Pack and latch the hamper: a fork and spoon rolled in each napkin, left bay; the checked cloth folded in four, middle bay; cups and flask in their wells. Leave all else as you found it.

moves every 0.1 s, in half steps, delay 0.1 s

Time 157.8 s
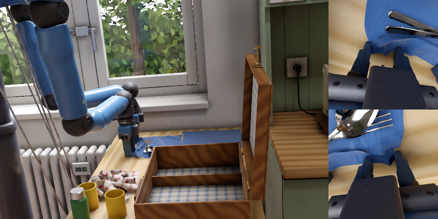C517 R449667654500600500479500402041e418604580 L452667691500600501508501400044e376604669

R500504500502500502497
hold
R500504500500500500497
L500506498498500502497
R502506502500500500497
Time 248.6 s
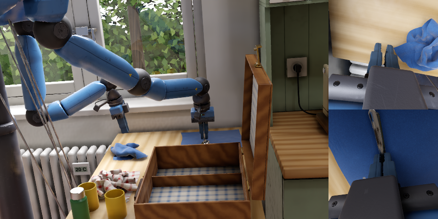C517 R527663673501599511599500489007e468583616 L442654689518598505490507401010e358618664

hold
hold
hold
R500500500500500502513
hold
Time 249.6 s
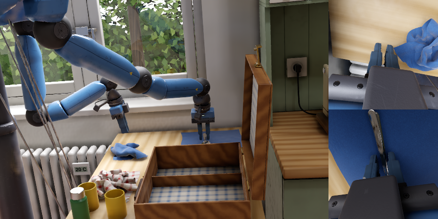C517 R527664673501599510599501489020e469581617 L442654689518598505490507401010e358618664

hold
R500482498
R496464494
R479456484498506500500
R457456471496512500500
R443466461496520502500
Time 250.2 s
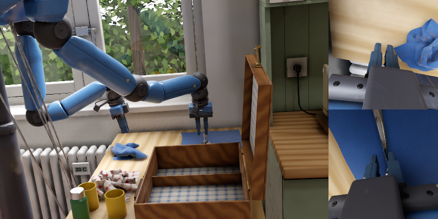C517 R524656671501600509599500486020e465588614 L442654689518598505490507401010e358618664

R436478457496528502500
R438488457496530502500
R444494458496530504500
R449498462498532504500
R453498466498532502500
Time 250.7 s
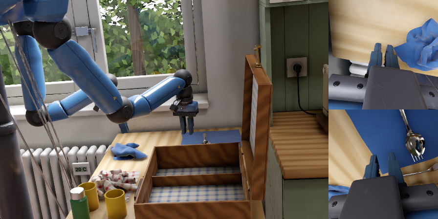C517 R509651659501600506592502461020e451603603 L442654689518598505490507401010e358618664

R457498467498532502500
R463498471498530504500
R468498473498530504500
R474500476498530502500
R481500484500524502500
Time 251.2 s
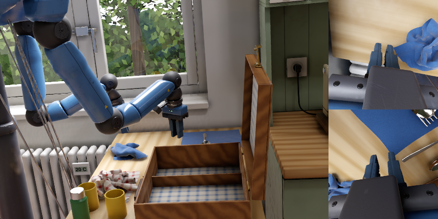C517 R498651651501600505576503435020e442610595 L442654689518598505490507401010e358618664

R489500489500516502500
hold
hold
hold
R481500494502504498530 L500500498500500500540
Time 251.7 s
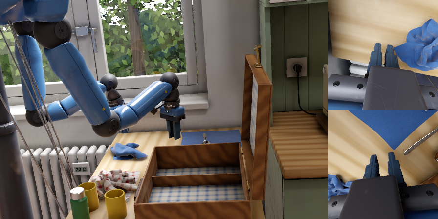C517 R496651649500600505569503428020e439611593 L442654689518598505490507401010e358618664

R459500487504508496500 L498500498500500500540
R436500479504514496500 L496500494498500502540
R420500477504518496500 L495498492498498502540
R412500477506520498500 L497500490
R412502479506520498500 L497502488498500502500
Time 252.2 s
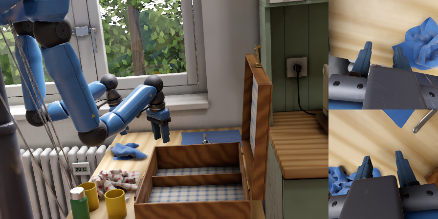C517 R481651645505600508561503420050e428616585 L442654688517598505491506401050e358618664

R410504483504522500500 L497504488498500504500
R411504487502522502500 L495504486498500504500
R409506492502524504500 L495506484499500506500
R407510494502524504500 L493508483497500508500
R409516496500524506500 L492510479497500508500
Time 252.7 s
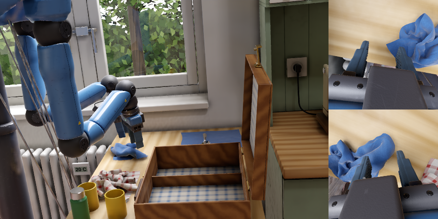C517 R456652641507599510542506409050e415618571 L441655684512599503490504401054e358618664

R413518497500524506500 L492512477497502510500
R434516500502520506500 L494512480497502508500
R456512500502514504500 L497508488499500506500
R478506502
L500500498
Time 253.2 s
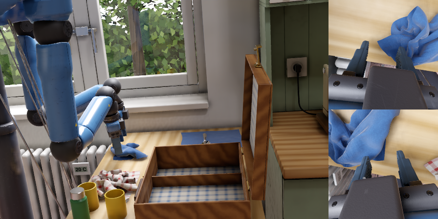C517 R438656641506599510525508404050e411618561 L439658679505600501490502401054e359618665

R500500502500500502500
hold
R500500500500502500496 L500500500500500500492
R498500498500506500500 L500504500
R496500496498514502500 L500508500498500502500
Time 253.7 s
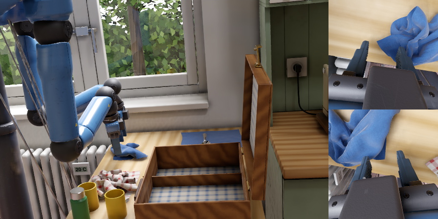C517 R438656641505599510523509403050e411618561 L439658679505600501490502401054e359618665

R492500497498524502500 L498512500498500504500
R490500497500530504500 L498516500499500506500
R490500495500532504500 L498516498
R490502495500532504500 L500514498498500504500
R490502495500532504500 L498512498
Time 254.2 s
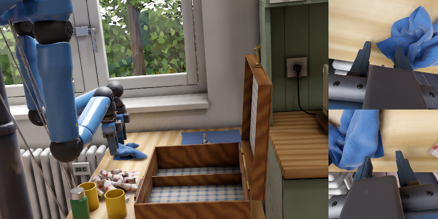C517 R435656640504600508498509400046e411618561 L439662679501600500490500401046e361618665

R492502495498532504500 L500510498
R492502495498532504500 L500508498
R492502497500534504500 L500508498
R492502497500534504500 L500506496
R492502495500532504500 L500504496
